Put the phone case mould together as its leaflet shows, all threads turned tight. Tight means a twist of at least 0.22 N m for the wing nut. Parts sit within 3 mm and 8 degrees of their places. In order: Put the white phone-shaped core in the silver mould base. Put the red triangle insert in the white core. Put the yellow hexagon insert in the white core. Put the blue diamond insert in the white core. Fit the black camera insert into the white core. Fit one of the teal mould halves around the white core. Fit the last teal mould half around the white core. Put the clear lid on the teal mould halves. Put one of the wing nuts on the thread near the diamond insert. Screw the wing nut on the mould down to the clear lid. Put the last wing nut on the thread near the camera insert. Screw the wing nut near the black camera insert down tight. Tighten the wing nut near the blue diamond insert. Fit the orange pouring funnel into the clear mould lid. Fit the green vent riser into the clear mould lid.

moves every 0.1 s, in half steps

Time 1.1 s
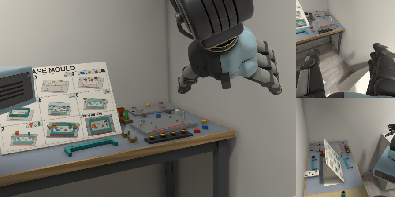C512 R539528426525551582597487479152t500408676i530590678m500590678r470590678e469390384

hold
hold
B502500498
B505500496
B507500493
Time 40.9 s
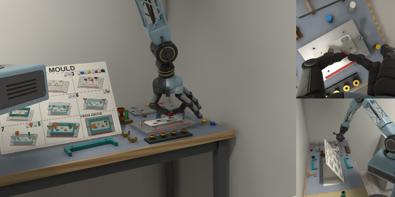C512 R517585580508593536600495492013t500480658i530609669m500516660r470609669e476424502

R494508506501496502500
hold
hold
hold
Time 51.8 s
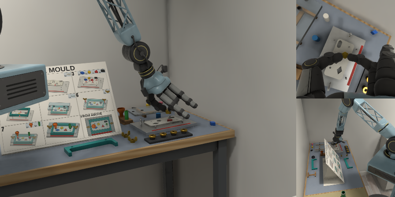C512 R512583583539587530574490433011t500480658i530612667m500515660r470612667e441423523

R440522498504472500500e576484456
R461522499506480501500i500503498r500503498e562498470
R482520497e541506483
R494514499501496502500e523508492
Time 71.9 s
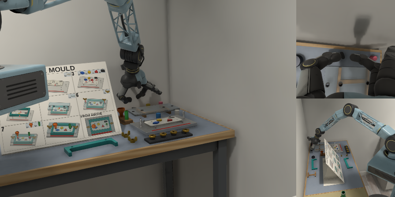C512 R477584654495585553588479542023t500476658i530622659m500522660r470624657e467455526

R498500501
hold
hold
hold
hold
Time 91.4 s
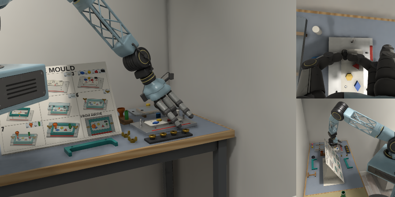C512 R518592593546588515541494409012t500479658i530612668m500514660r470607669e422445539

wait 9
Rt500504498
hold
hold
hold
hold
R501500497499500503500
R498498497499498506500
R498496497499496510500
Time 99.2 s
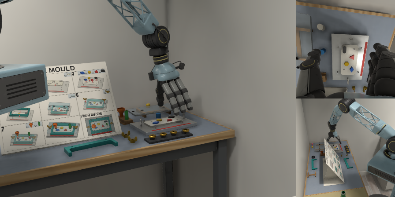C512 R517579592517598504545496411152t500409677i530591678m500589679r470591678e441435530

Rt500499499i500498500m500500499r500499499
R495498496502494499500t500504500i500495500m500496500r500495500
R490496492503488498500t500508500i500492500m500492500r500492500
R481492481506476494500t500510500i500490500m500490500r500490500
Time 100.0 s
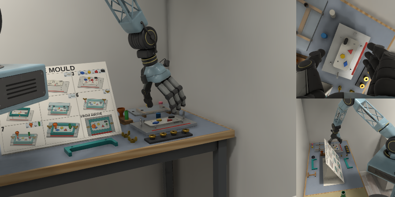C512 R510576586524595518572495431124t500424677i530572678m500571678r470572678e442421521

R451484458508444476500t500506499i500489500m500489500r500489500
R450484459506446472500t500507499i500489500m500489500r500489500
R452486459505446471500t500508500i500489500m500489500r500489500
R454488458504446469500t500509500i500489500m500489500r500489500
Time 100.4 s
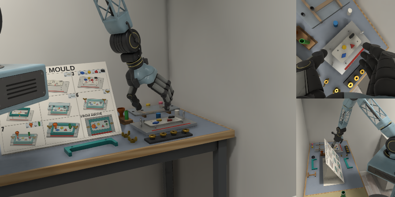C512 R499573577532588536592479468101t500432676i530557678m500556678r470557678e442410512

R452490459500446471500t500509500i500489500m500489500r500489500e472478490
R451492458496446472500t500510500i500488500m500489500r500489500e458484498
R450496459490446473500t500510500i500488500m500488500r500488500e453488504
R451498458485448474500t500511500i500488500m500488500r500488500e452490507
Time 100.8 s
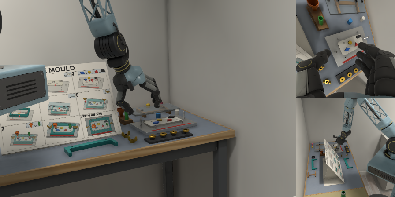C512 R489571568534582546591460505076t500443676i530543678m500542678r470543678e435406511

R451498458483448473500t500510500i500488500m500488500r500488500e450490508
R451500458481446474500t500510500i500488500m500488500r500488500e449492509
R451500458481446474500t500511500i500495500m500494500r500494500e446496509
R451502458481446474500t500511500i500495500m500495500r500494500
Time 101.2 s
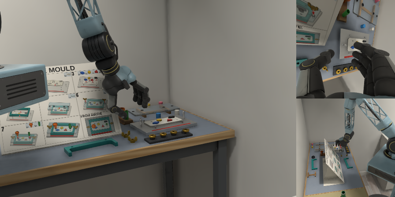C512 R479571560531582548573447543053t500455676i530532678m500531678r470531678e425404513

R450502459481446474500t500512500i500497500
R451502460480446477500t500512500
R454506461477448479500t500503499i500497499m500498499r500498499
R456510462470450483500t500510497i500493498m500494498r500494498
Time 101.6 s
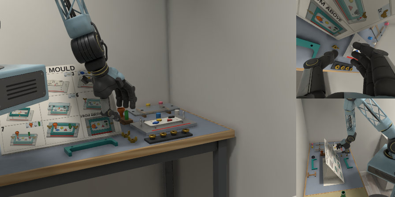C512 R469572551527584547542446573040t500465676i530528678m500528678r470528678e415404514

R456514464465450489500t500503500i500499500m500500499r500501500
R457516466462450493500t500503499i500500501m500499500r500499500
R458520465462448496500t500509498i500497499m500497499r500497499
R458520465464448499500t500501501i500502501m500502501r500502501
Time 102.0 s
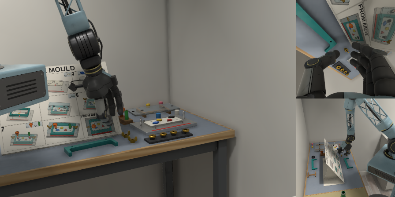C512 R460576544517593532508466594030t500472674i530525677m500525677r470525677e413402512

R460520467466450503500i500503500r500503501
R472514475472460504500e566486474
R480510484482472505500
R486508490488480503500
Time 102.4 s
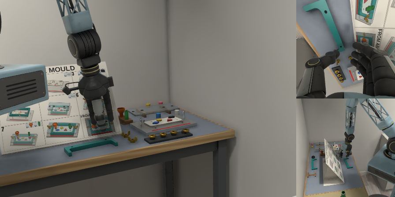C512 R454579539509598520484482597035t500470676i530529678m500528678r470528678e422399508

R487508487489482505500
R488506489489482505500
R488506489491482504500
R486508490491482504500
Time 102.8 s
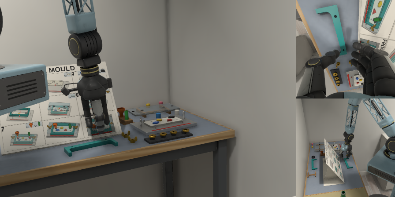C512 R452580536505599513471489595035t500470676i530529678m500528678r470528678e436398503

R484508489491482504500e589510469
R488508489492482505500e587512468
R486508485490480506500e574516474
R482508487490482506500e564518478
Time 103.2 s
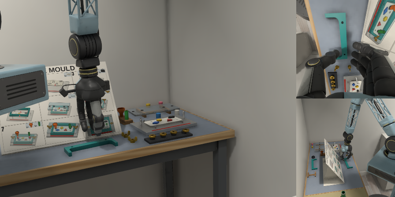C512 R449581534501600507459494591035t500470676i530529678m500528678r470528678e451401497

R486506490492484505500
R490506492493486504500
hold
hold
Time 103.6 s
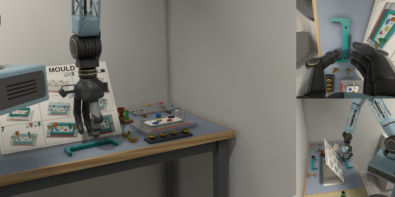C512 R447582533499600503452497588035t500470676i530529678m500528678r470528678e459403495

hold
hold
hold
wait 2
R500506500
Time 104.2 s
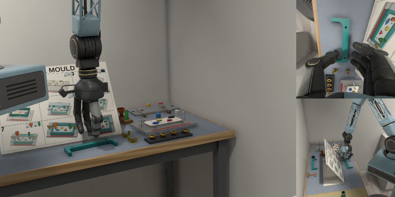C512 R447582533499600503453497588035t500470676i530529678m500528678r470528678e460403494

R499516498
R497530499
R497538499
R497540499
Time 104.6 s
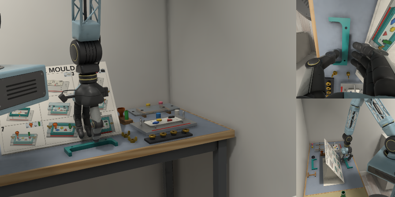C512 R447587532498600503453496588035t500470676i530529678m500528678r470528678e457407500

R500536500
R500524500
R500514500
hold
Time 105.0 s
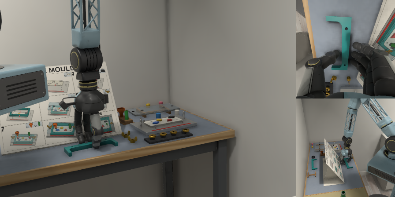C512 R446592532499600503453497588035t500470676i530529678m500528678r470528678e454410506

Rt500499500
hold
R501506502
hold
Rt500498501
hold
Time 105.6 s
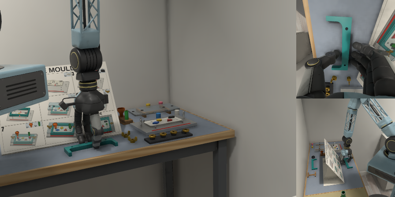C512 R447593532499600502453498588035t500470675i530529678m500528678r470528678e454410506

hold
Rt500501501i500497500m500496500r500496500
Rt500505501i500494500m500493500r500492500
Rt500509501i500491500m500490500r500490500
R499506503t500511501i500489501m500495500r500494500
Rt500510500i500496500m500495500r500494500
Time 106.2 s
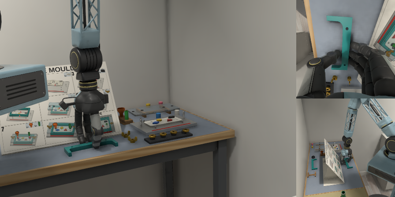C512 R447592532499600502453498588023t500474676i530520678m500520678r470520678e454410506

Rt500506500i500495500m500495500r500496500
Rt500505498i500497499m500498499r500498499
Rt500512495i500494498m500496498r500495498
Rt500519492i500491496m500493496r500492496
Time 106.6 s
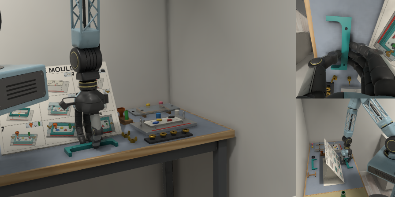C512 R447592532499600502453498588019t500476677i530518678m500518678r470518678e454410506

Rt500521492i500490497m500492497r500491497
Rt500519492m500492497
Rt500519493i500491497r500491497
R498504504
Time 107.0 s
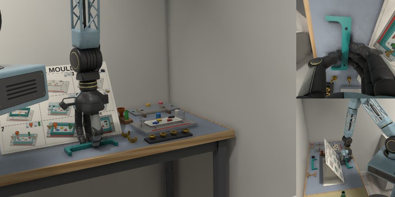C512 R447592532499600502453498588017t500478675i530517678m500518677r470518678e454410506

R498500504
R499488503
R499474503
R500452500
R499434498
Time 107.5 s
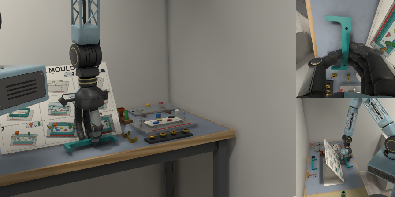C512 R446588533499600503452497588017t500478675i530518678m500518677r470518678e456407501

R500418500
R502408499
R509410506
R518422517
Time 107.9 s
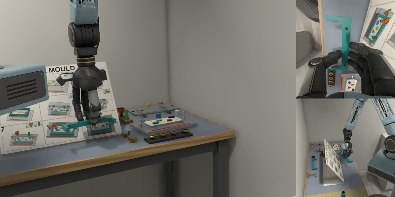C512 R447570533499600503452497588016t500478675i530518678m500518677r470518678e461396483

R532444534
R548466552
R563486564e556530490
R571496573
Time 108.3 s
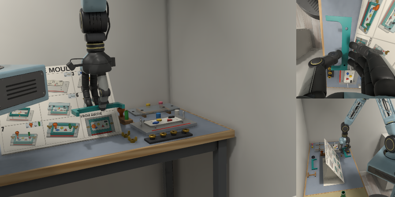C512 R456562542499600503452497588016t500478675i530518678m500518677r470518678e468396476

R574500574t500518493i500490496
R572500575500502500500
R572500575
R572502575502502499500
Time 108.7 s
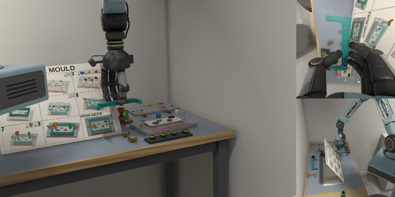C512 R470562557498600502453497588016t500478675i530518678m500518677r470518678e478405479

R572502575e539550520
R572500575
R575500576
R572500575502502499500
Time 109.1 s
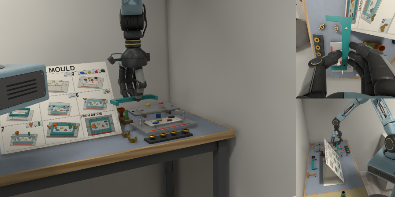C512 R483562571498600503454497589016t500478675i530518678m500518677r470518678e485416483

R570500576
R570500576
R566508569e523562533
R557522559
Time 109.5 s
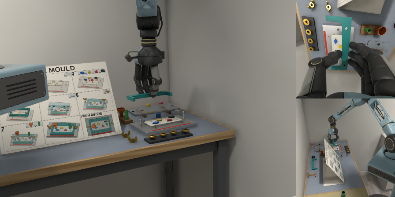C512 R498562586498600503454497589016t500478675i530518678m500518677r470518678e490428490

R541544542
R527566528
R510576512
R504574502
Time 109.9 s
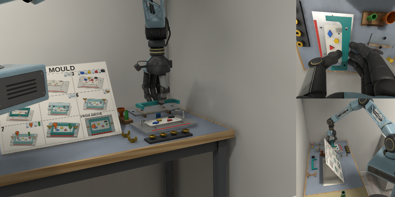C512 R506574594498600503455497589016t500478675i530518678m500518677r470518678e493440497

R500558500
R498538501
R500518500
R501506497
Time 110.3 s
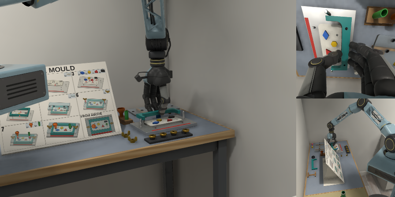C512 R505583594498600503455496589016t500478675i530518678m500518677r470518678e493445499

hold
hold
hold
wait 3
R501502502
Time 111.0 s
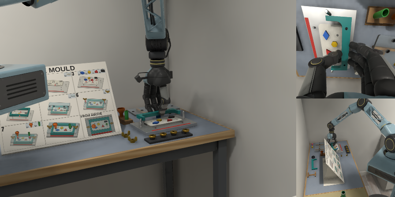C512 R506583594499600503455496589016t500478675i530518678m500518677r470518678e493445499

R502506503
R503512505500502500500t500517494i500489496r500490496
R502516503
R501516502
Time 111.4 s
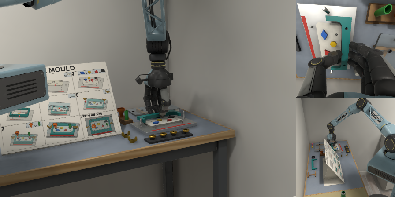C512 R506586595499600503455496589017t500478676i530517678m500518677r470517678e493447500

R500512500
R500508500
R500504500
hold
hold
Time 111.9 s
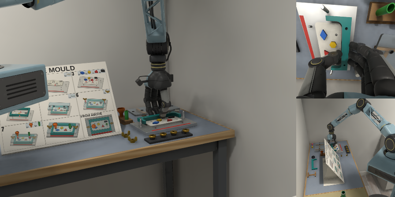C512 R506587595499600503455497589017t500478676i530518678m500518677r470517678e493448501

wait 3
R500506500t500509497i500494498m500496499r500495498
Rt500499500i500499500m500499500r500499500
Ri500501500m500501500r500501500
Rt500499500
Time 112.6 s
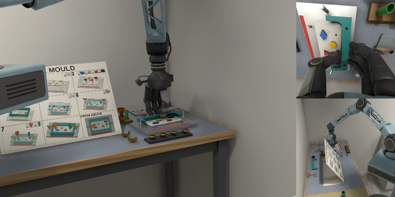C512 R506587595499600503455497589019t500477675i530519678m500519678r470519678e493448501

Rt500499500i500501499m500501499
Rt500498500r500501499
Rt500496501i500502500m500502500r500502500
Rt500495501i500502500m500503500r500502500
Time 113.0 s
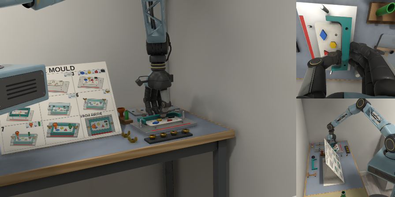C512 R506587595499600503455497589020t500477675i530521678m500521677r470521678e493448501

R500504500t500494501m500502500
hold
Rt500494502
Rt500494502m500499500
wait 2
R501500497t500494502
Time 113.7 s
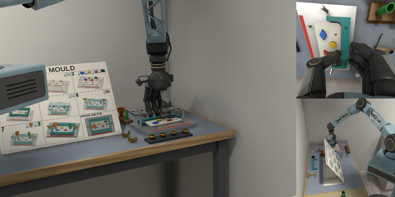C512 R506587595499600503455497589024t500474675i530522678m500522677r470522678e493448501

R500494500
R499486506e504500495
R495480518t500498500i500503500m500503500r500503500
R490482540t500498499i500506500m500506500r500506500
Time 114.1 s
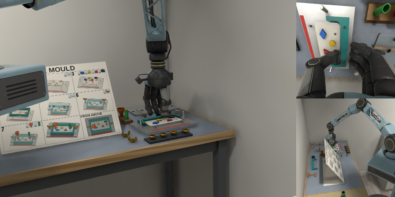C512 R506584596499600504455496589030t500469677i530523678m500522677r470522678e494448500

R482488564t500500499i500506500r500506500
R470498586
R462500593m500502501
R445492578
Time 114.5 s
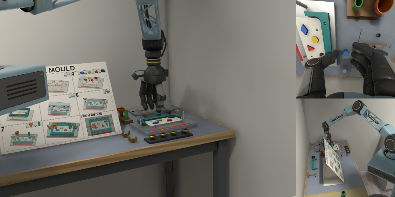C512 R501583612498600503455496589035t500469676i530528678m500528678r470528678e487455510

R429480555
R410464530502498499500
R398456511e464450511
R391452501e466442503
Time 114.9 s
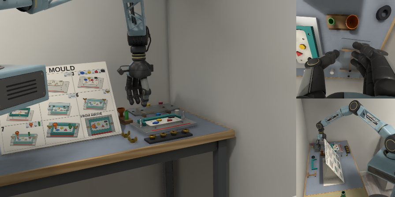C512 R484577619499600503455496589036t500469676i530528678m500528678r470528678e479451516

R390452499
R388452500
R387454499
R390460499498498501500
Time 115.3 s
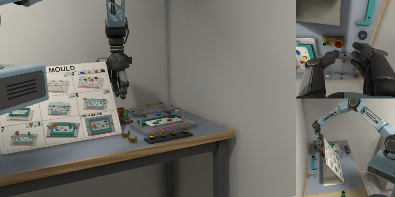C512 R461568619499600504455496589036t500469676i530528678m500528678r470528678e470439517

R393472500e457470511
R396496505e460488519
R399522505e458504527
R401548509e454520536
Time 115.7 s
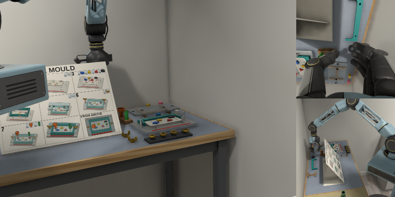C512 R440566620499600503454497589036t500469676i530528678m500528678r470528678e461435521

R404564507e455532541
R414566507
R426556507
R447540506
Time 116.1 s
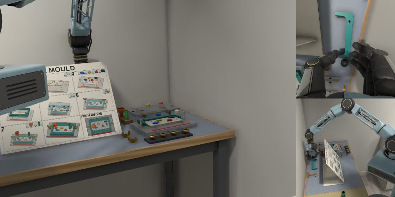C512 R422578621499600503454497589036t500469676i530528678m500528678r470528678e451442529

R468526502
R487510501
hold
hold
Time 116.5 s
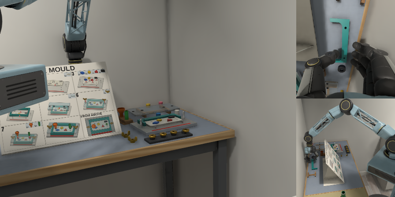C512 R418582621498600503454496589036t500469676i530528678m500528678r470528678e449443531

hold
hold
Rr500502500
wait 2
R499506498
R496516498r500503500
R495530496
